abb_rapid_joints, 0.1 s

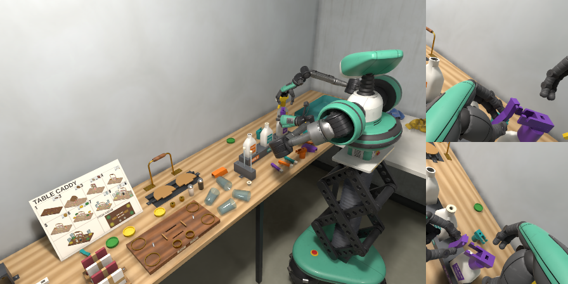R joints 68 43 -53 105 63 -78 22, 530 -112 279, -1 0 -100, 87 50 -1, 57, tips 15 11 124, 24 82 125, 6 82 125, -10 40 66, -21 39 60. L joints 57 24 -87 113 -20 -91 156, 502 -38 207, 74 -52 -44, -62 -77 -14, 9, tips 15 -32 124, 24 -57 126, 6 -55 126, -10 -43 56, -22 -42 51. Torso joints 315. Base. Camera -483 1370 1100, 65 -55 -52, -68 -73 -7
T_ROB_R: MoveAbsJ [68.5,43.5,-53.4,105.1,62.7,-78.2,22.2], vmax, fine, tool0;
T_ROB_R: g_MoveTo 56.6;
T_ROB_R: Set_thumb [14.8,10.7,124.4];
T_ROB_R: Set_index [23.6,82.2,125.1];
T_ROB_R: Set_middle [6.4,82.3,125.0];
T_ROB_R: Set_ring [-10.0,40.2,66.1];
T_ROB_R: Set_little [-21.2,39.4,59.6];
T_ROB_L: MoveAbsJ [57.0,24.3,-87.2,113.2,-19.8,-90.8,156.1], vmax, fine, tool0;
T_ROB_L: g_MoveTo 9.2;
T_ROB_L: Set_thumb [15.2,-31.6,124.1];
T_ROB_L: Set_index [23.7,-57.0,125.7];
T_ROB_L: Set_middle [6.0,-54.5,126.0];
T_ROB_L: Set_ring [-10.3,-42.6,56.1];
T_ROB_L: Set_little [-21.9,-41.8,50.9];
Set_torso [314.9];
Set_base [0.0,0.0,0.0];

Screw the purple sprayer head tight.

T_ROB_R: MoveAbsJ [68.4,43.5,-53.4,105.1,62.6,-78.0,22.2], vmax, fine, tool0;
T_ROB_R: g_MoveTo 56.3;
T_ROB_R: Set_thumb [14.8,10.8,124.4];
T_ROB_R: Set_index [23.4,82.3,124.7];
T_ROB_R: Set_middle [6.4,82.4,125.0];
T_ROB_R: Set_little [-21.0,39.4,59.8];
T_ROB_L: MoveAbsJ [54.3,21.4,-85.9,110.4,-23.6,-92.0,155.0], vmax, fine, tool0;
T_ROB_L: g_MoveTo 0.0;
T_ROB_L: Set_thumb [16.1,-43.9,120.3];
T_ROB_L: Set_index [22.8,-51.6,123.5];
T_ROB_L: Set_middle [5.2,-47.3,122.1];
T_ROB_L: Set_ring [-10.4,-42.9,56.1];
T_ROB_L: Set_little [-21.1,-41.0,51.4];
Set_torso [316.1];
Set_base [0.1,0.2,0.0];
